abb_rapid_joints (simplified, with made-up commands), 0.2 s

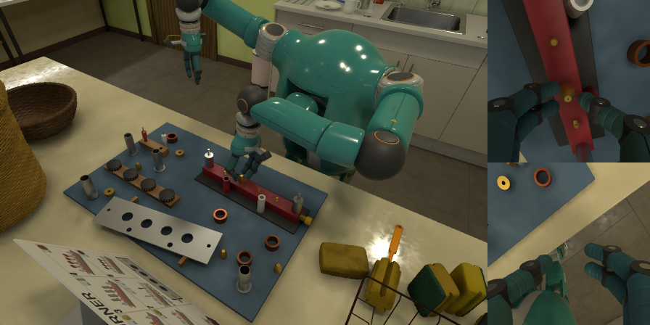R joints 94 99 -54 126 -62 101 -17, 322 -312 212, 0 0 -100, -32 -95 0, 34, tips 0 -27 146, 12 25 147, -12 25 147. L joints 99 46 -72 110 -89 87 83, 418 38 79, 7 -4 -100, 100 -4 7, 19, tips 0 19 145, 12 -18 146, -12 -18 146. Torso joints 468. Base. Camera 833 493 683, -50 -54 -67, -75 66 2
T_ROB_R: MoveAbsJ [94.2,99.1,-53.6,126.1,-61.9,100.7,-16.9], v10, fine, tool0;
T_ROB_R: g_MoveTo 34.5;
T_ROB_R: Set_thumb [0.0,-26.6,145.5];
T_ROB_R: Set_index [11.5,25.0,146.8];
T_ROB_R: Set_middle [-11.5,25.0,146.8];
T_ROB_L: MoveAbsJ [99.2,45.6,-71.9,109.8,-88.7,87.2,83.2], v10, fine, tool0;
T_ROB_L: g_MoveTo 19.3;
T_ROB_L: Set_thumb [0.0,18.7,145.2];
T_ROB_L: Set_index [11.5,-17.8,146.5];
T_ROB_L: Set_middle [-11.5,-17.6,146.4];
Set_torso [468.1];
Set_base [0.0,0.0,0.0];

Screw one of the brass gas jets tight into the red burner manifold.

T_ROB_R: g_MoveTo 34.8;
T_ROB_R: Set_thumb [0.0,-26.5,145.6];
T_ROB_R: Set_index [11.5,25.4,146.9];
T_ROB_R: Set_middle [-11.5,25.4,146.9];
T_ROB_L: MoveAbsJ [98.9,45.5,-71.9,109.6,-88.7,87.3,108.9], v10, fine, tool0;
T_ROB_L: g_MoveTo 19.5;
T_ROB_L: Set_index [11.5,-17.9,146.4];
T_ROB_L: Set_middle [-11.5,-17.1,146.3];
Set_base [-0.2,0.0,0.0];
